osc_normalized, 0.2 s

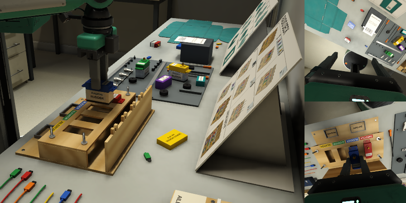R 412 -543 121, 0 0 -100, 31 95 0, 28. L 562 110 319, 0 0 -100, 0 -100 0, 110. Base. Camera 525 -1298 431, 2 90 -43, 100 0 3

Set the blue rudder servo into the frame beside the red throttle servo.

[-0.002, -0.009, -0.085, -0.001, 0.001, 0.008, 1.00, 0.000, 0.000, 0.000, 0.000, 0.000, 0.000, -1.00, 0.000, 0.000, 0.000]
